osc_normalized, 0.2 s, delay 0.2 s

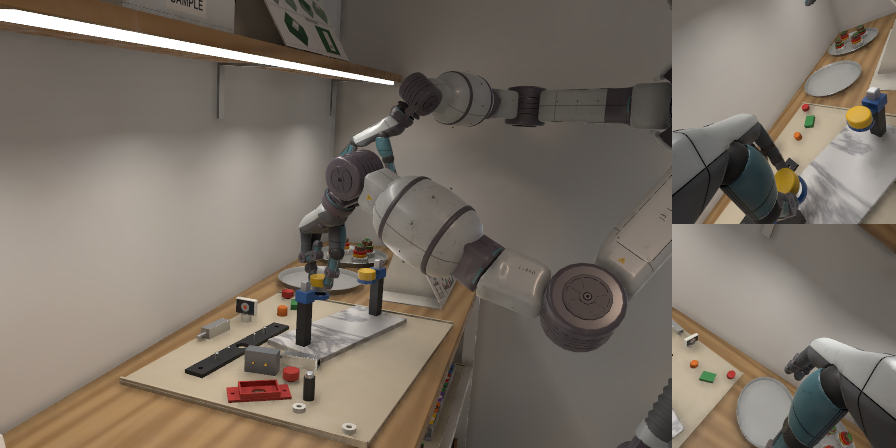R 772 -107 1129, 0 0 -100, 100 0 0, 119, tips 21 -14 152, 30 130 154, 6 130 155. L 764 275 973, 1 2 -100, -82 57 0, 19, tips 21 -30 153, 23 -83 155, 9 -55 79. Base. Camera 376 1467 1327, 28 -94 -19, -95 -30 5

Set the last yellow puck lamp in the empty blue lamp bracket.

[0.000, 0.000, 0.000, 0.000, 0.000, 0.000, -1.00, 0.000, 0.000, 0.000, 0.000, 0.000, 0.000, 0.000, 0.000, 0.000, -0.001, 0.001, -0.032, 0.000, 0.000, 0.000, 0.94, 0.000, 0.000, 0.000, 0.000, 0.000, 0.000, 0.000, 0.000, 0.000, 0.000, 0.000, 0.000]
